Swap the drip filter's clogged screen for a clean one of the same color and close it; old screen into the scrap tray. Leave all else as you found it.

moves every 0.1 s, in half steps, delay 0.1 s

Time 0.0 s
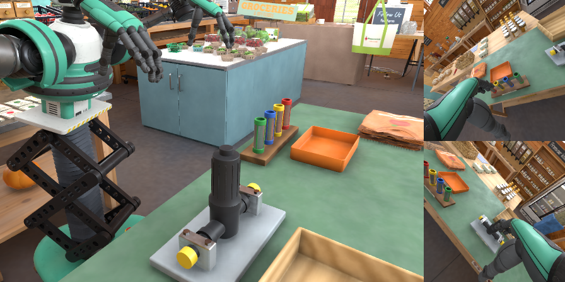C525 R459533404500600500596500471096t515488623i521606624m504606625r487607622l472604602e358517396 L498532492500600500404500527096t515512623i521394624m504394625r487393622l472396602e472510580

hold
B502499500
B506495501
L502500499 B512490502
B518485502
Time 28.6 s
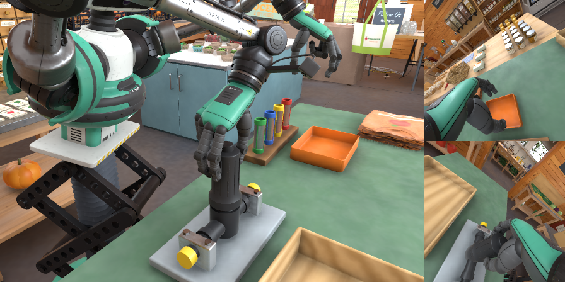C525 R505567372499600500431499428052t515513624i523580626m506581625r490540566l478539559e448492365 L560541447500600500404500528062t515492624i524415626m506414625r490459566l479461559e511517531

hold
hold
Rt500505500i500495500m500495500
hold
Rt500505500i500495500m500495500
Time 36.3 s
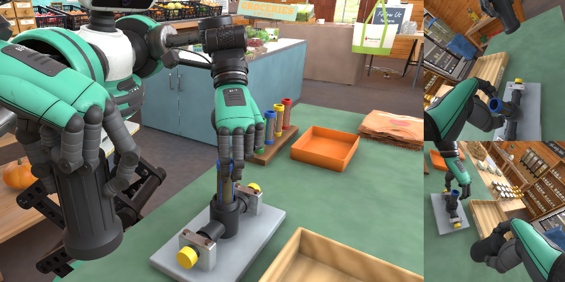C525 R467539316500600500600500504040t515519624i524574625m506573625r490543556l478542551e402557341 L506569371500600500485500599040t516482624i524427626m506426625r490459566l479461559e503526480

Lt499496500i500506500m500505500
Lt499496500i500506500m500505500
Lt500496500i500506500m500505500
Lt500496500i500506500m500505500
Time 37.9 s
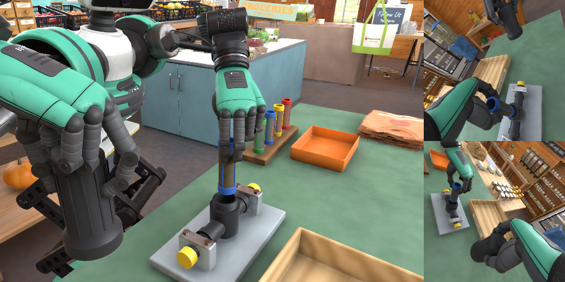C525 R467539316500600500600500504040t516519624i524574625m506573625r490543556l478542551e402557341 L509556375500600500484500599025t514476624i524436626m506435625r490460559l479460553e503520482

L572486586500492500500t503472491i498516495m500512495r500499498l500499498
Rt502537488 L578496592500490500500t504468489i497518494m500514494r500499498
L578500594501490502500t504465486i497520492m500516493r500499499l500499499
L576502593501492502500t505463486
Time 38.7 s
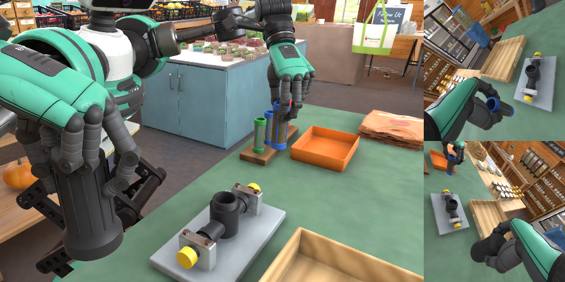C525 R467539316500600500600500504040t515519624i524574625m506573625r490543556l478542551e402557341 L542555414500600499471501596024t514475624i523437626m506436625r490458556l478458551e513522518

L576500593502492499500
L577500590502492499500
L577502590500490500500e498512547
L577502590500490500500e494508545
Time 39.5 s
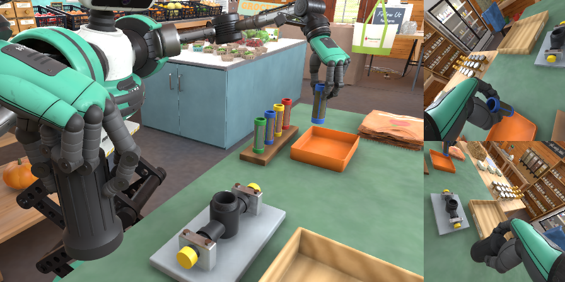C525 R467539317500600500600500504040t515519624i524574625m506573625r490543556l478542551e402557341 L575558455500600500459500591024t514476624i523437626m505436625r490457556l478458551e512528537

L553550563500496500500
L543560551500496500500
L529556535
L518544525
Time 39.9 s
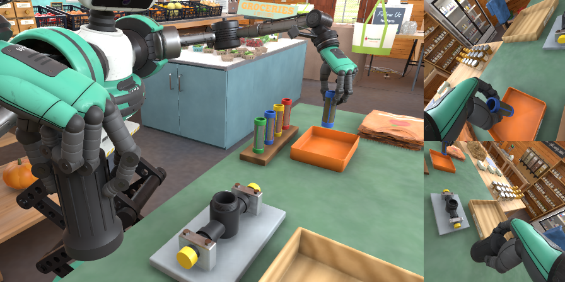C525 R467539317500600500600500504040t515519624i524574625m506573625r490543556l478542551e402557341 L584568465500600500456500590024t514476624i523437626m505436625r490457556l478458551e512535540

L510526513
hold
L500500500
hold
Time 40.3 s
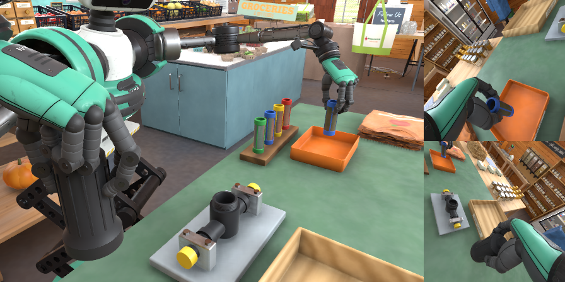C525 R467539316500600500600500504040t515519624i524574625m506573625r490543556l478542551e402557341 L586573468500600500456500590024t514476624i523437626m505436625r490457556l478458551e512536540

hold
L497522499e501502502
L497546499501500502500
L499556498502500504500
L499552498
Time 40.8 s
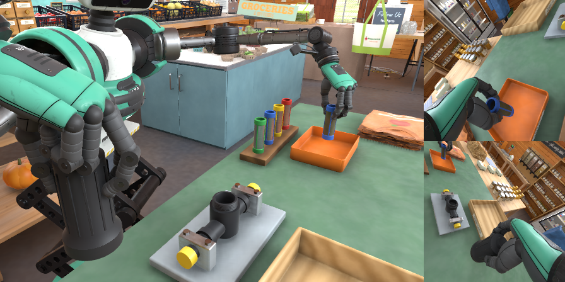C525 R467539316500600500600500504040t515519624i524574625m506573625r490543556l478542551e402557341 L585581467499600501456499590024t514476624i523437626m505436625r490457556l478458551e512539540

L500538500499500503500
L500524500
L500512500500500500500
hold
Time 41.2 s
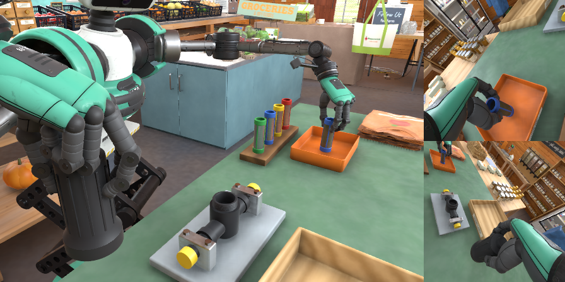C525 R467539316500600500600500504040t515519624i524574625m506573625r490543556l478542551e402557341 L585587467497600500456499590024t514476624i523437626m505436625r490457556l478458551e512542540

hold
hold
Lt503480495i499510497m500508497
Lt499500500i500501500m500501500
Lt500501500i500499500m500499500
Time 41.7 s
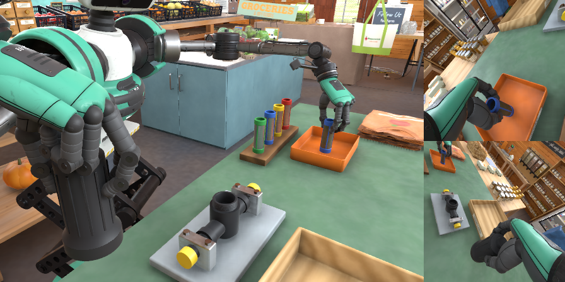C525 R467539316500600500600500504040t515519624i524574625m506573625r490543556l478542551e402557341 L585587467498600500456499590026t514477625i523436626m505436625r490457556l478458551e512542540

Lt500501500i499498500m500498500
Lt500501500i499498500m500498500
L500500500500498500500t500502500i500498500m500497500
Rt502537488i498479494m500483494 Lt501506499i500490499m500492500r500500503l501502502
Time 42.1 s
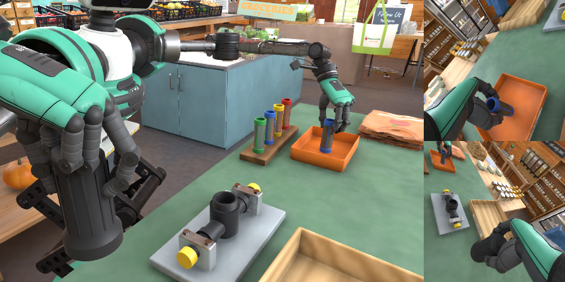C525 R467539316500600500600500504040t515519624i524574625m506573625r490543556l478542551e402557341 L585588467497600501456498590032t514480625i523433626m505432625r490458556l478458551e512542540

L498494501t501509499i501486499m500487500r500501504l500501503
L498476501t501512500i500483500m501484500r500502507l501502506
L500452500500502500500l500500504
L500436500499502498500t500505500i500495500r500500504l500500502e503470497
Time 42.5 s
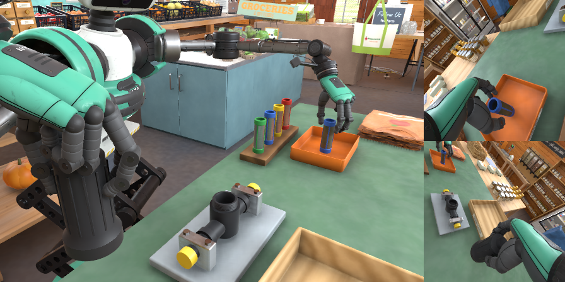C525 R467539316500600500600500504040t514519624i524573625m506573625r490543556l478542551e402557341 L585581467498600500456499590061t515492624i523415626m506416625r490460563l478460557e512540540

L494430501t500501500r500500502l500500502e501466502
L472436506501502497500r500500502
L447448509500502496500
L423472514499504498500r500500501l501500501
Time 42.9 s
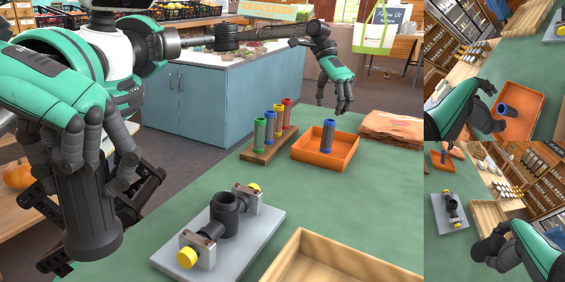C525 R467539316500600500600500504040t514519624i524573625m506573625r490543556l478542551e402557341 L577568468501600500457500590062t515492624i523415625m506415625r490459565l478460558e510534545

L406494517498506501500
L400506517501506502500e460500571
Rt505537488 L400510517501506502500l500501501e460498562
L402508517499506503500e460500556
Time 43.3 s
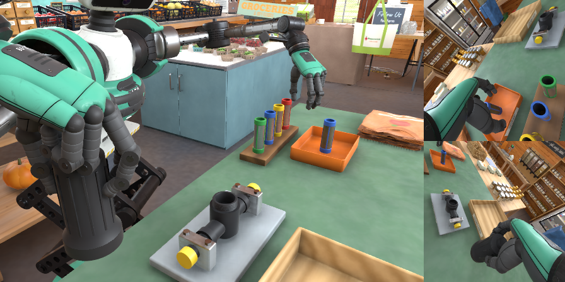C525 R467539316500600500600500504040t514519624i524573625m506573625r490543556l478542551e402557341 L556569472501600500461500592062t515492624i523415625m506415625r490459566l479461559e501534560

L408510516499504503500
L428508511501504502500
L452506507
L478504504
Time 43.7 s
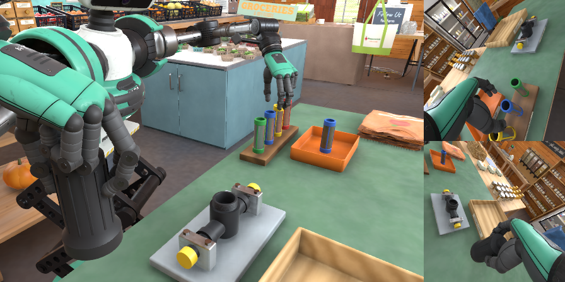C525 R467539317500600500600500504040t514519624i524573625m506573625r490543556l478542551e402557341 L543571474501600500463500593062t515492624i523415625m506415625r490459566l478461560e495535569

L492502502
hold
hold
hold
L500510496498500501500t500495500i500505500m500505500
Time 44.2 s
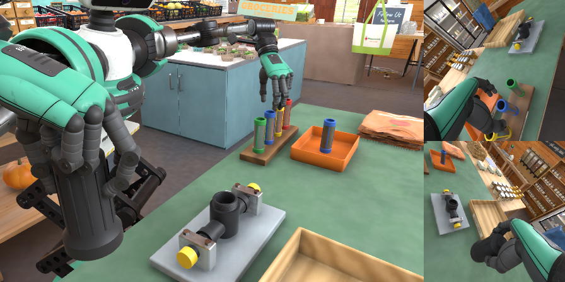C525 R467539316500600500600500504040t514519624i524573625m506573625r490543556l478542551e402557341 L542571474500600500463500593062t515492624i523415625m506415625r490459566l478461560e494535569

L500524491
L499530494t500495500i500505500m500505500
L499528498t500496500i500505500m500505500
L500528500t500496500i500505500m500505500
